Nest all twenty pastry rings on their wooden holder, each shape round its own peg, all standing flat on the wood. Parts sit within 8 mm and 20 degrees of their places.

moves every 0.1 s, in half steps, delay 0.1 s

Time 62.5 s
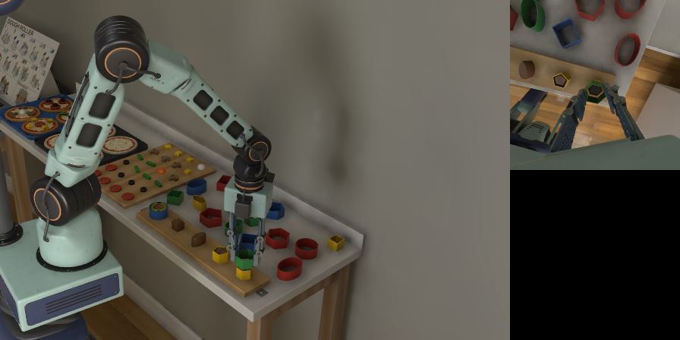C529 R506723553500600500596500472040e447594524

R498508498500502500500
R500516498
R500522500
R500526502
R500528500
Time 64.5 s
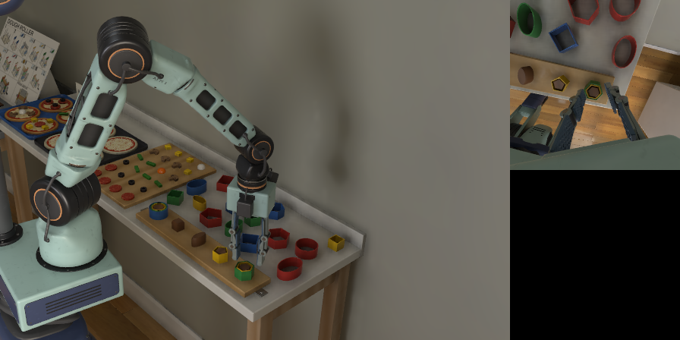C529 R509722554500600500594500467046e448595525

R576490549500518502500
R582498552500518500500
R582500554500518500500
R580500551500518500500
R582502552500518498500
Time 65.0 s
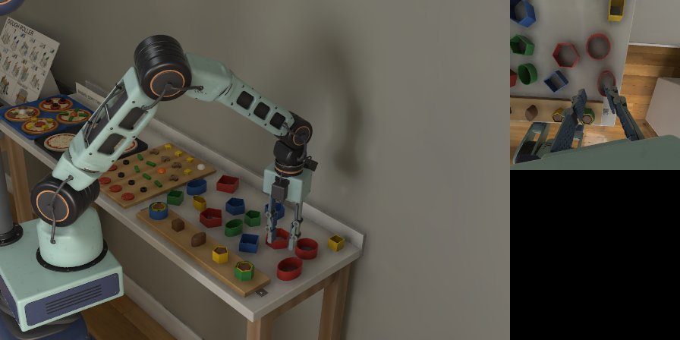C529 R530720568499600500587501451041e464603528

R582502552500518498500
R580500551500518498500
R582500552500520498500
R580508549500520498500e553564539
R576518549502518498500
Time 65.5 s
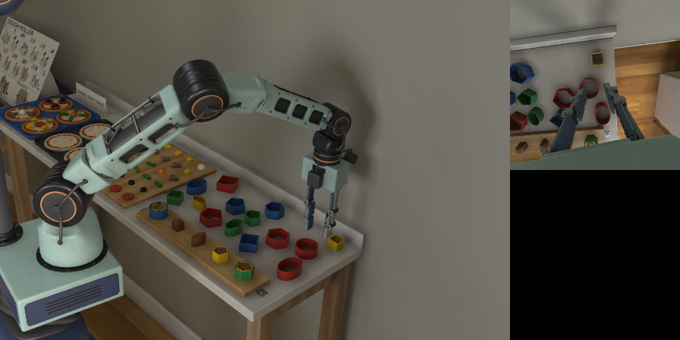C529 R552720582499600499577500436041e481618539

R561526540502516498500
R540524526500512496500
R521516512500508496500
R508506503
hold
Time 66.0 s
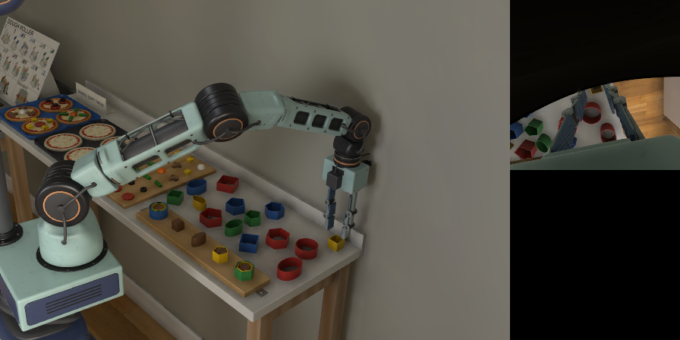C529 R564725590500600500569500428041e490633548

hold
hold
R500514498
R500528498
R502534498
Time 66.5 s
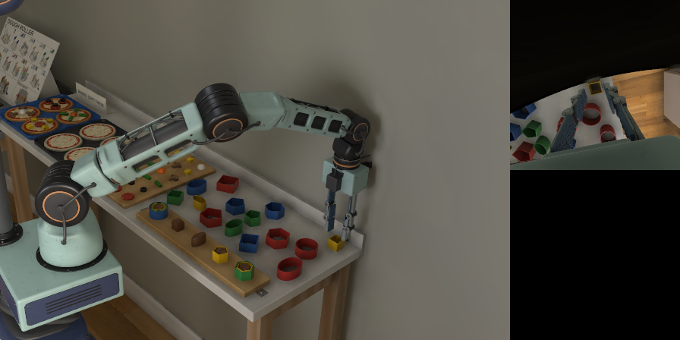C529 R564728589500600500569500428041e490633547

R500532500
R500526502
R500518500
R500510500
hold
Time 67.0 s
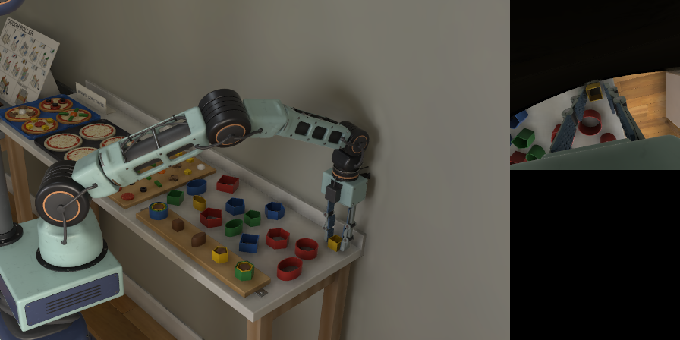C529 R564735589500600500569500428041e492636548

hold
R500500500500500500484
hold
hold
hold
